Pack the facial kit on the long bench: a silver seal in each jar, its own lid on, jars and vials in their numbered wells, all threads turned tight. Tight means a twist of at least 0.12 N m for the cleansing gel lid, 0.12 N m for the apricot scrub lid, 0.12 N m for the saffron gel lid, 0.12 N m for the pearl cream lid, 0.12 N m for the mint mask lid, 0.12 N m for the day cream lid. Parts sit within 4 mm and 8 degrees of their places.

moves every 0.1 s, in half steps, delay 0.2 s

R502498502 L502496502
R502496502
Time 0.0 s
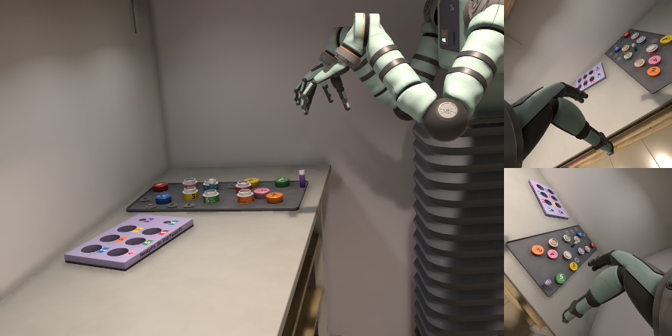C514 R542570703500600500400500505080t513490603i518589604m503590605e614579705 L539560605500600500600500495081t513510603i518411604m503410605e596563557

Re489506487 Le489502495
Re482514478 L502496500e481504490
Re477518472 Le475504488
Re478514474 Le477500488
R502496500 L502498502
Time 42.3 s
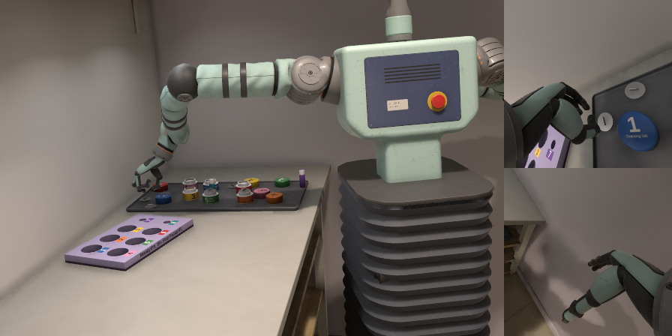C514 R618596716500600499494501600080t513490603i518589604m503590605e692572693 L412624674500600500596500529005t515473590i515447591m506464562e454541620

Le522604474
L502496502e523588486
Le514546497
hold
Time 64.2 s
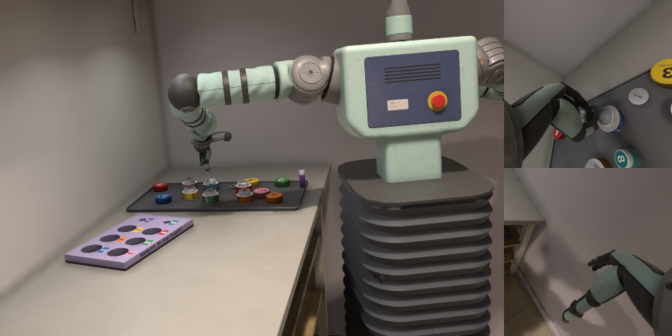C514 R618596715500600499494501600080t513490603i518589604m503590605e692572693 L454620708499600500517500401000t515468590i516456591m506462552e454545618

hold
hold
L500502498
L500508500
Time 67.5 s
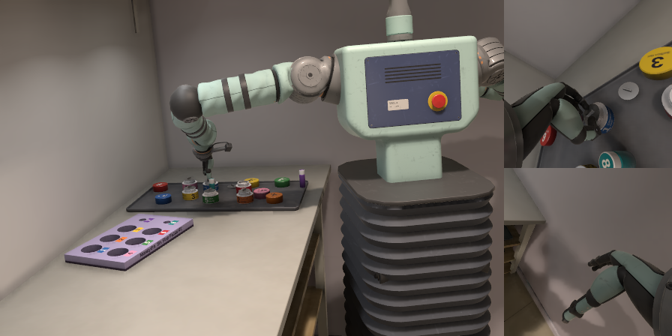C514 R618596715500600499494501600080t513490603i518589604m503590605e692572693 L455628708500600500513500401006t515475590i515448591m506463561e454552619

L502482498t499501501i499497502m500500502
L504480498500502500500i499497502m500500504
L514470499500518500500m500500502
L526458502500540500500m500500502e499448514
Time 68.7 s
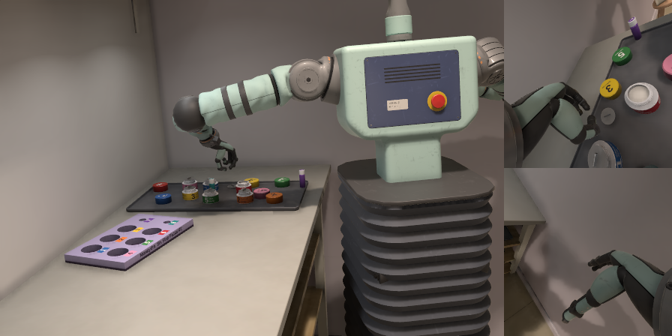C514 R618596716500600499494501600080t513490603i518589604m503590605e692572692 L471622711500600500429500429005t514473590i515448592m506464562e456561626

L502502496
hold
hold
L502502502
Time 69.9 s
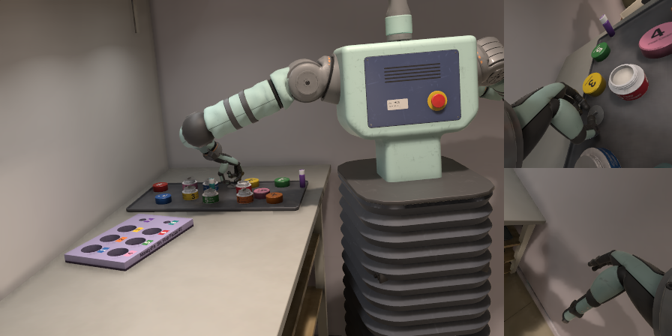C514 R618596716500600499494501600080t513490603i518589604m503590605e692572692 L473634712500600500416500445005t514473590i515448592m506464562e459572632

hold
L502498498t500497500i500503500
L502500498t501495500i501505500
L502502498t500495500
Li500505500
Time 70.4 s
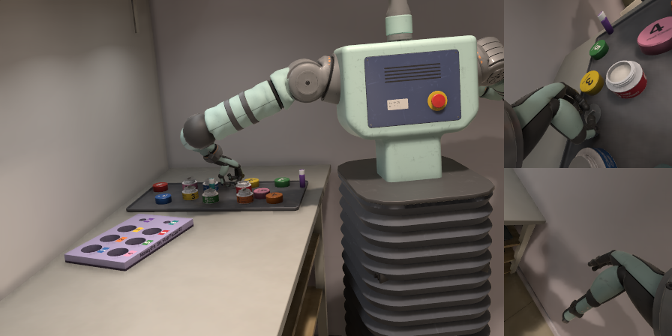C514 R618596715500600499494501600080t513490603i518589604m503590605e692572692 L473635712500600500416500445004t514473590i515448592m506464562e459573632

L502502498t500502500i500504501
L502504500i500504500
Lt501500500i500499500
Lt500497499i500501499m500500499
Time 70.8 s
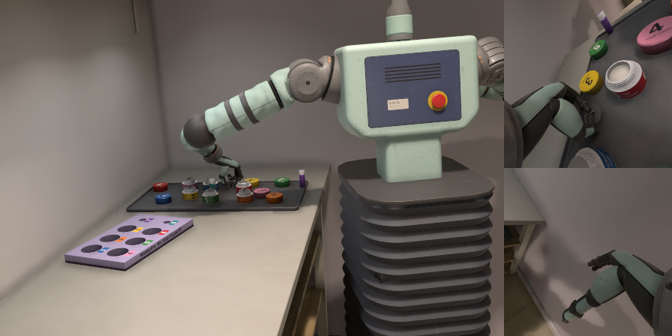C514 R618596715500600500494500600080t513490603i518589604m503590605e692572692 L473636712500600500416500445000t514470590i516455591m506464562e459573632

Lt500495498i500502499m500500497
L500500498
L502494498m500500497
L502484498500498500500m500500497
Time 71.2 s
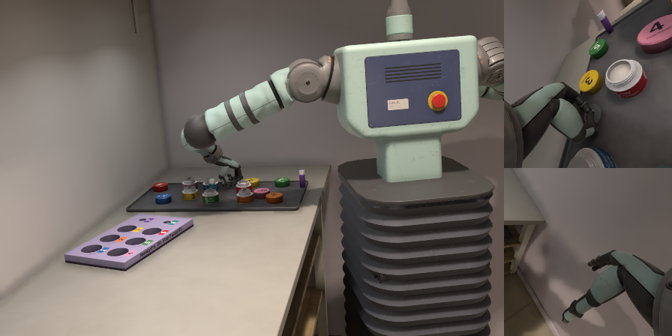C514 R618596715500600499494501600080t513490603i518589604m503590605e692572692 L473636712500600500416500445000t515469589i516456590m506464560e460573632

L503462494500480500500t501497499i501503499
L507444485500458500500m500500497
L515444468500438500500t501496499
L524452456500424502500i500503498m500500497
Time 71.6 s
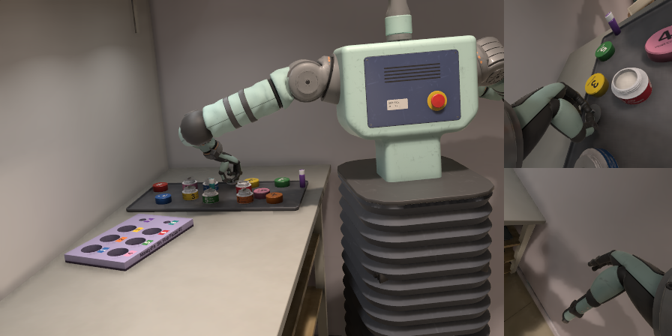C514 R618596716500600499494501600080t513490603i518589604m503590605e692572692 L473631711500600500423499436000t515469589i516456591m506464557e458570630

L530468451500424500500e488392455
L538480450502432496500i500504498m500499498e501454450
L534488457502444498500e511520443
L521492464502456500500
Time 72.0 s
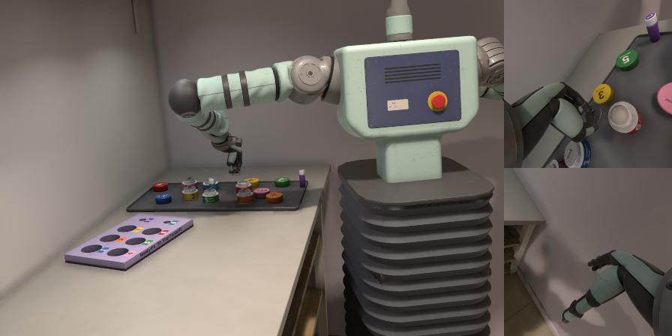C514 R618596715500600500494501600080t513490603i518589604m503590605e692572693 L478622702499600499467499406000t515468590i516456591m506464554e454549618

L510496475502474500500
L505496488500488500500
L504496496500494500500
hold
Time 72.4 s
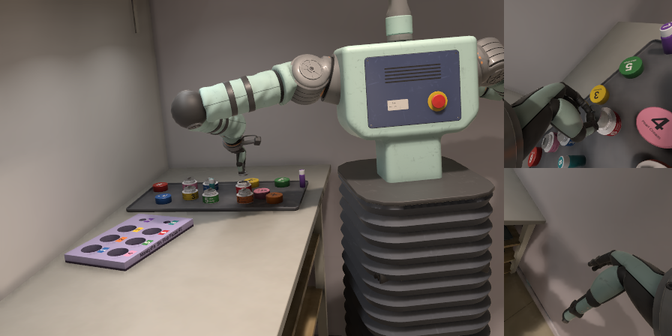C514 R618596715500600500494501600080t513490603i518589604m503590605e692572693 L482621695500600500494500400000t515468590i516456591m506463553e457554606

L502498498
hold
hold
hold
L498500500
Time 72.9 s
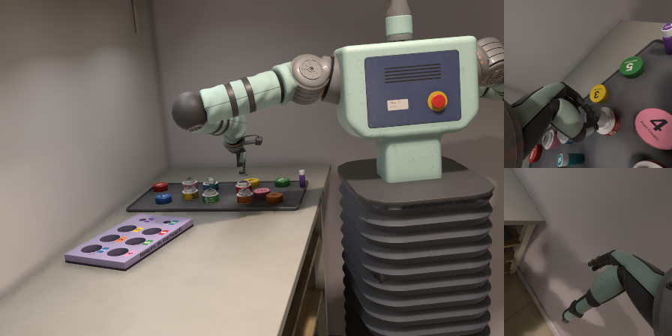C514 R618596715500600499494501600080t513490603i518589604m503590605e692572693 L482621695500600500495500400000t515468590i516456591m506463553e457555605

L496506500
L498516500
L498522500
L500522500
L502518498
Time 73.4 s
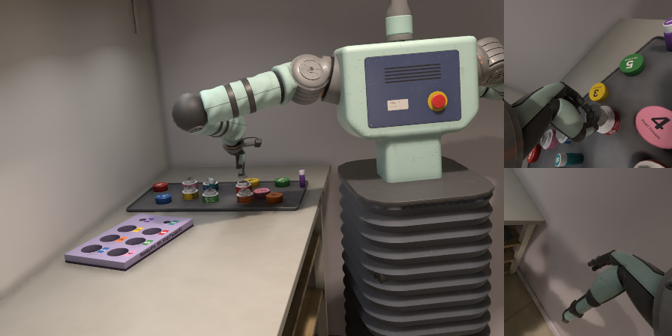C514 R618596715500600499494501600080t513490603i518589604m503590605e692572693 L481624695500600500495500400000t515468590i516456591m506463553e457557606

L502512498
L502504498
hold
L500500498
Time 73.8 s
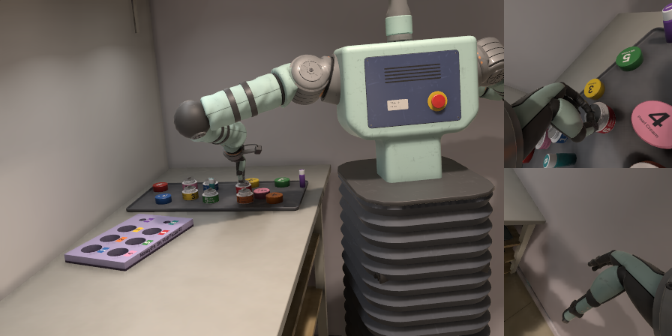C514 R618596715500600499494501600080t513490603i518589604m503590605e692572693 L481628696500600500495500400000t515469590i516457591m506463553e458561606

hold
hold
L500498498
hold
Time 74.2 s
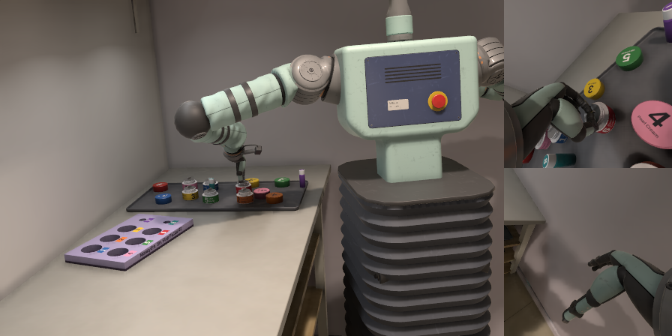C514 R618596715500600499494501600080t513490603i518589604m503590605e692572693 L481628696500600501495501400000t515469590i516457591m506463553e458561606

hold
L502498498
Lt500497499
Lt500499499i500501499
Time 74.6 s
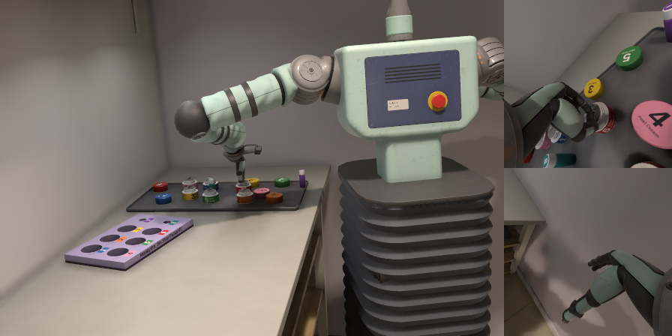C514 R618596715500600499494501600080t513490603i518589604m503590605e692572693 L481628696500600500495500400000t515469590i516457591m506463553e458561606

Lt500501500i500499500
hold
Lt500502500i500498500
Lt500503500i499497500
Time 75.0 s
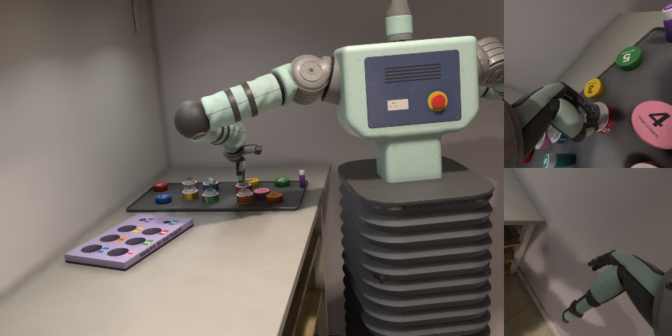C514 R618596715500600499494501600080t513490603i518589604m503590605e692572693 L481628696500600500495500400000t515469590i516456591m506463553e458561606

Lt500505501i499494501
Lt500508501i499490501m500501504
Lt500508501i499489501m500500505
Lt500507501i499491501m500500505
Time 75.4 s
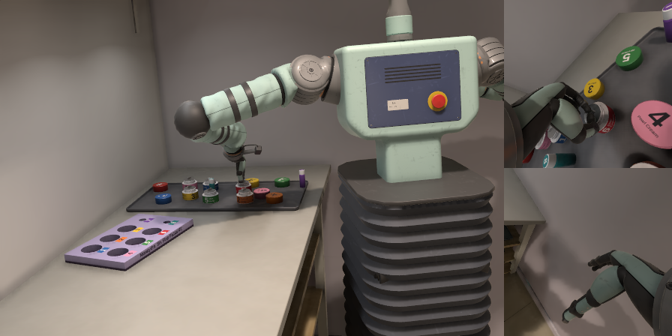C514 R618596715500600499494501600080t513490603i518589604m503590605e692572693 L481628696500600500495500400001t515472590i516454590m506463553e458561606

Lt500503501m499500506
Lt499500500i500500501
Lt500496499i500505499m500500501
L500498498t500495499i500506499m500500497
